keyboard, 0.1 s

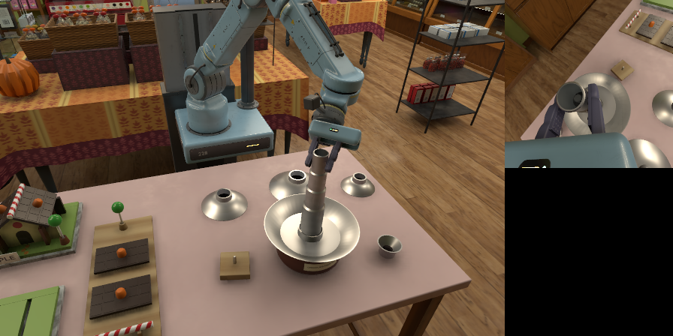R 123 406 587, -39 57 -73, -88 0 47, 31. Base. Camera 676, 0 59 81, 100 0 0

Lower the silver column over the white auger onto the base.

> f4 x31
